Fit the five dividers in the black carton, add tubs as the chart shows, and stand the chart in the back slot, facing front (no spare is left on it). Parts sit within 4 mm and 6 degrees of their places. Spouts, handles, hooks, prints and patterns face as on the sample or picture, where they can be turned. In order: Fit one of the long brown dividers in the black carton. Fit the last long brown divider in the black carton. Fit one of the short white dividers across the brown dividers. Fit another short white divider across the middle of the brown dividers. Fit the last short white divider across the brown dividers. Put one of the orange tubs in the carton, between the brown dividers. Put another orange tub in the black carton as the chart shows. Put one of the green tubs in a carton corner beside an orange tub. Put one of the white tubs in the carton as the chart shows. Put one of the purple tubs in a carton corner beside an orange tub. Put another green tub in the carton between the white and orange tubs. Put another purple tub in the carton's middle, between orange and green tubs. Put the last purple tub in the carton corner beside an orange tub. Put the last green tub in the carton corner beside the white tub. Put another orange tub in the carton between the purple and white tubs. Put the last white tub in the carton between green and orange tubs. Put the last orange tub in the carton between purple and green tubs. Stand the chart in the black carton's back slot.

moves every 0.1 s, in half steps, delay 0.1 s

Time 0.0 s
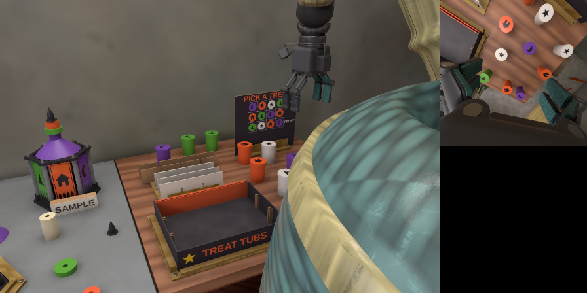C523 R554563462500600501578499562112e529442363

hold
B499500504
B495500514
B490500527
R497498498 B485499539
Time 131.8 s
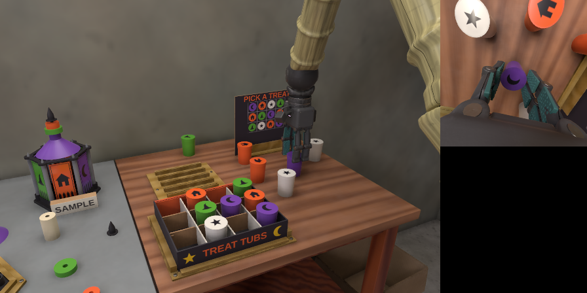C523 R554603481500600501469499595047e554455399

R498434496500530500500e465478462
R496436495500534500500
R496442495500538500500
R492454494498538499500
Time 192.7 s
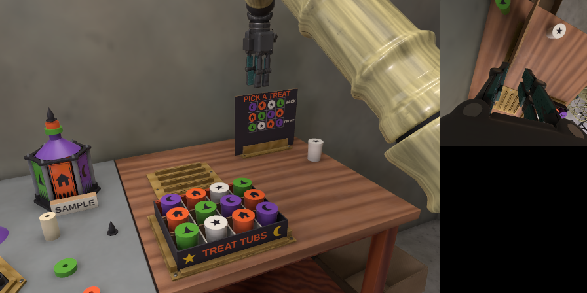C523 R530559522500600500545500411030e517477405

R504498508
hold
hold
hold
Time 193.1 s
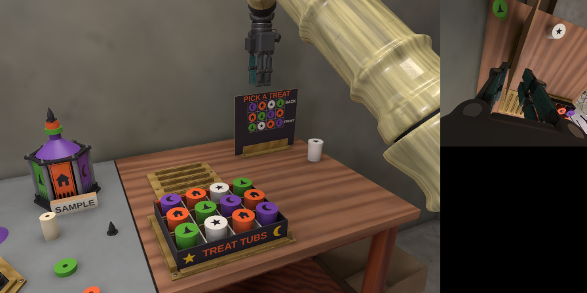C523 R531560524500600500540500408030e517478405

hold
hold
R499496497
R499498497
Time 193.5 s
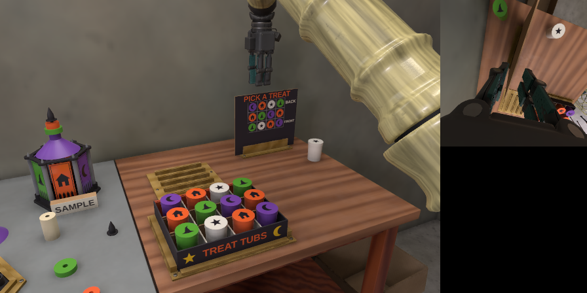C523 R531559523500600500540500409030e517478405

hold
R502502501
hold
hold
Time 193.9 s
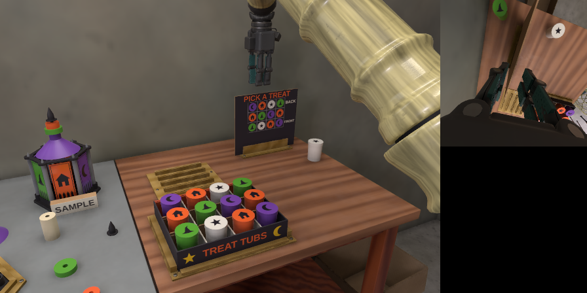C523 R531559524500600500540500409030e517478406

R501510496
R503528495503502499500e489512505
R502542497e487518508
R501546498500502500500e492520512
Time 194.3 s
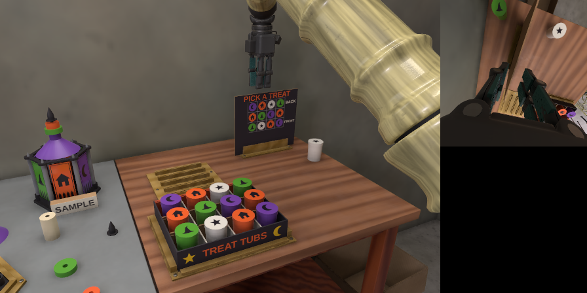C523 R531563523500600501540501408030e515480406

R503546499
R502538501
R499526497
R501514496
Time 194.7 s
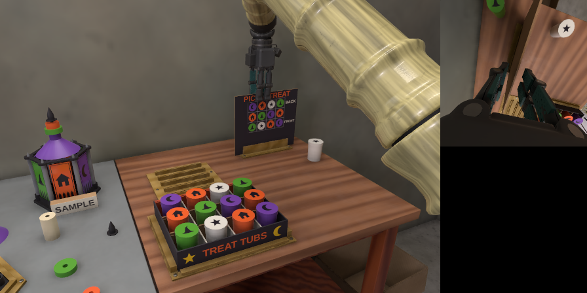C523 R531573524500600500539500408030e514483408

hold
R499496494
hold
R499496494500500500470
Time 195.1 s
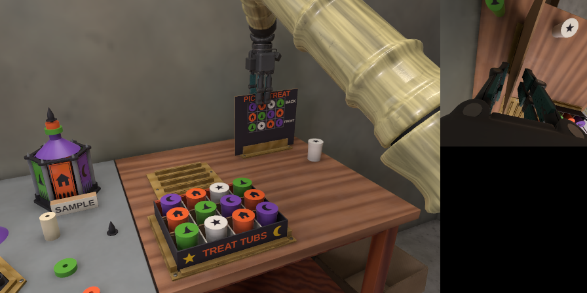C523 R532575524500600500539500408030e514482407

hold
hold
hold
hold
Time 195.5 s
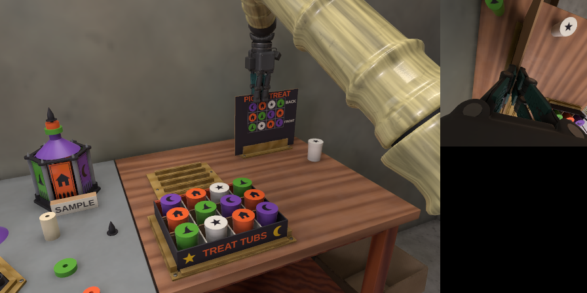C523 R531574523500600501539501408002e514483408

hold
hold
hold
R501484498
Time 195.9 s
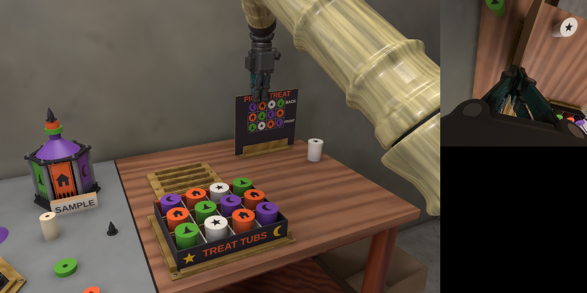C523 R531574523500600500539500408002e515483408

R501464498
R499444497
R497430493
R489422480
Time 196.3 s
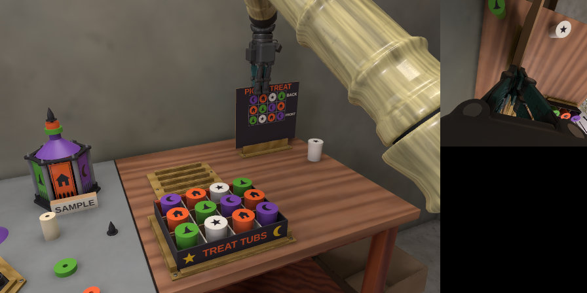C523 R532564524500600500539500408002e516479406

R479424464e484472463
R461450437
R445480414
R441494405
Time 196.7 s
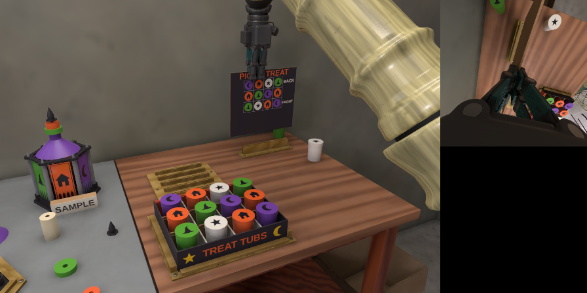C523 R524554512500600501539501408002e509470391

R443494406
R444498409e458488438
R445504414e456492436
R446508422e461490433
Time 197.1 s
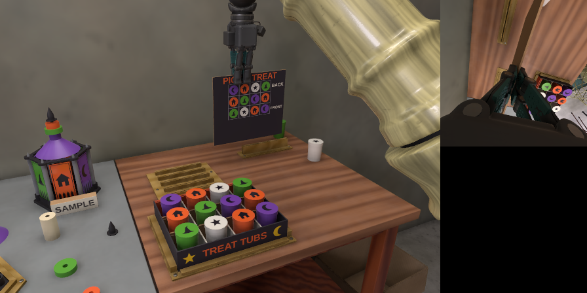C523 R511552490500600502539502408002e499465374

R448510424e466488426
R446502415e467488420
R444494409e468490415
R444494409
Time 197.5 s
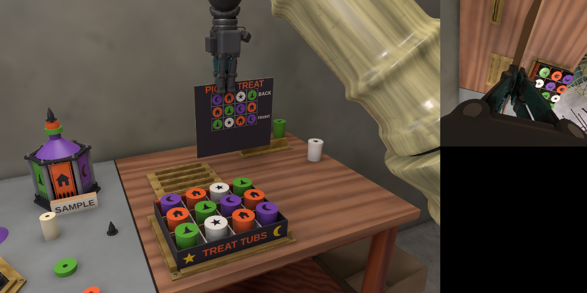C523 R499553472500600501539501408002e492463356

R445498414
R445502414498500499500
R444500411e474504414
R445496414e475506415
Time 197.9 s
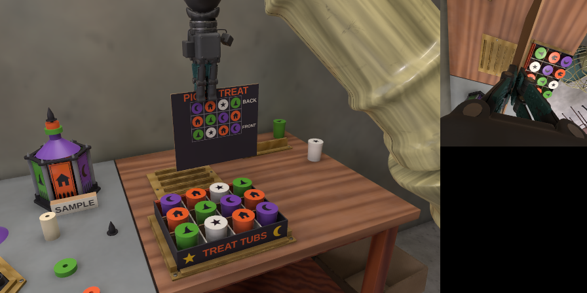C523 R487554453500600501539501408002e486462336

R449500422e481506424
R464508439e486506442
R475516459
R486522478
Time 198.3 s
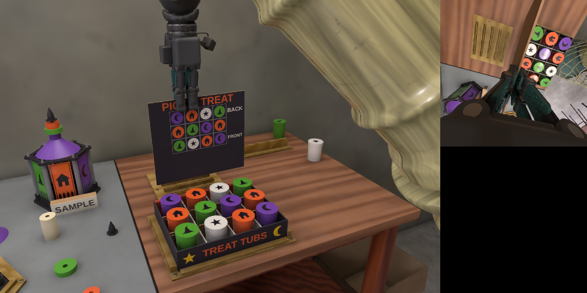C523 R478555439500600501539501408002e483464323

R495524494
R500516500
hold
hold
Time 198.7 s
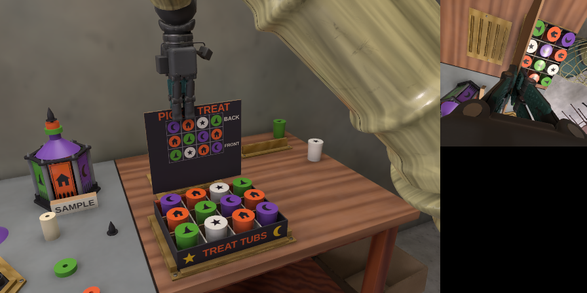C523 R477559438500600500539500408002e482464323

hold
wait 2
R502500501
R503502502
hold
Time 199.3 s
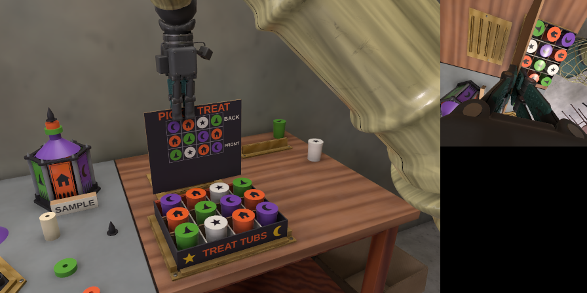C523 R477559439500600501539501408002e482464324

hold
hold
hold
R502500497
R504502493
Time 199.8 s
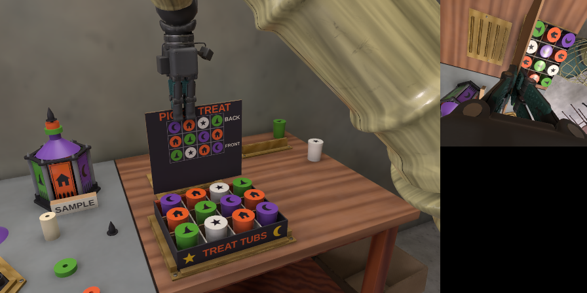C523 R478559439500600501539501408002e482464324

R504500491500498500500
R504500491
R504500491
R504502491
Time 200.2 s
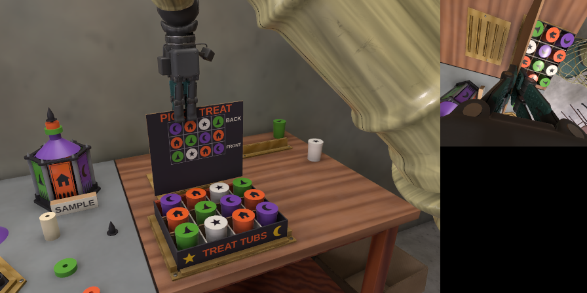C523 R479559437500600501540501408002e482464322

R504502491501500498500
R506502492
R504504493
R501506496
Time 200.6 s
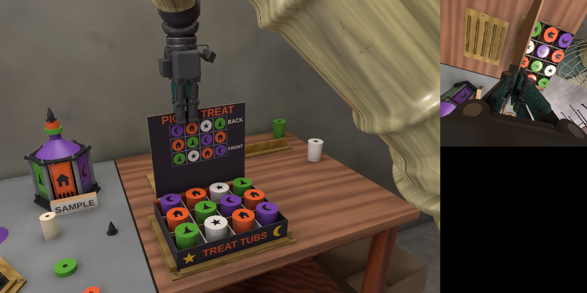C523 R480560435501600501540501408002e482464320

R499508497
R500510500
R500510500
R500510500
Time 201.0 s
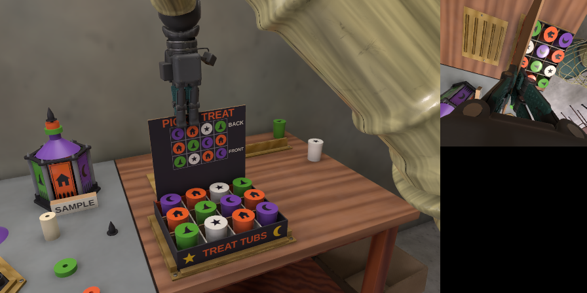C523 R480562435501600501540501408002e482464321

R501510498
R501510498
R500510500
R500510500e493508503
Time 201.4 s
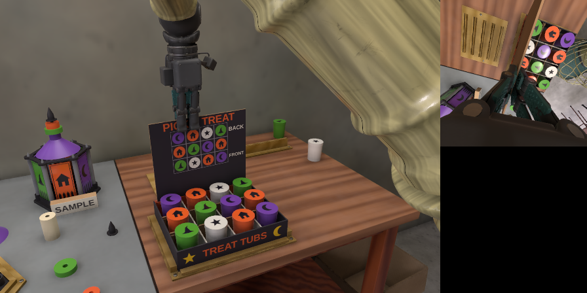C523 R480565435501600501540501408002e481465322

R500510500
R501508498
R501508498
R501510498
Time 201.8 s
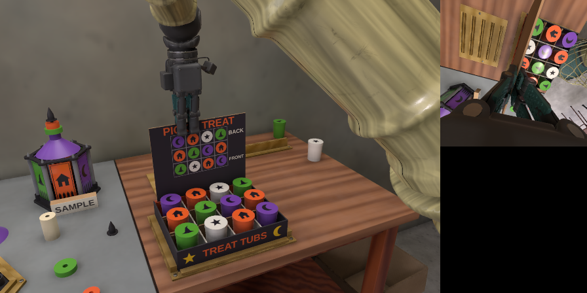C523 R480567435501600501540501408002e480466322

R500512500
R500510500
R500510500
R498510499
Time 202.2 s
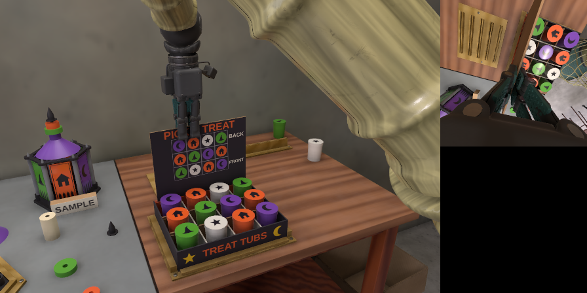C523 R480569435501600501540501408002e480467323

R498510499
R500510500
R501510498
R501510498
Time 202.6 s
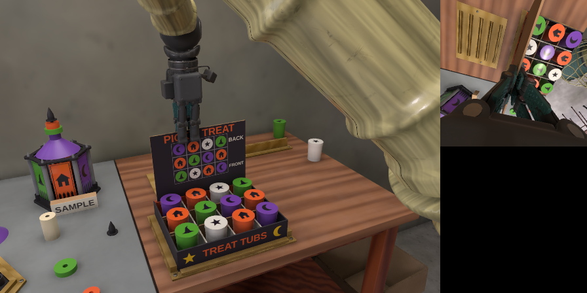C523 R480572435501600501540501408002e479467324

R500510500
R500500500
hold
hold
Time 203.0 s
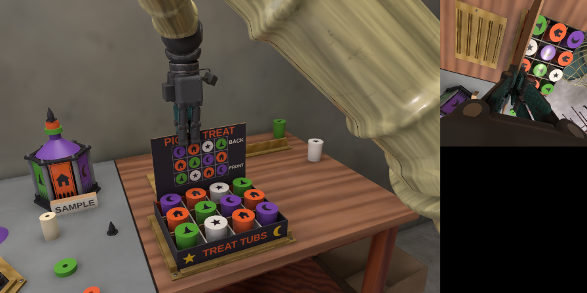C523 R480573435500600501540501408002e479467324

hold
hold
hold
R501500498500500500524
hold
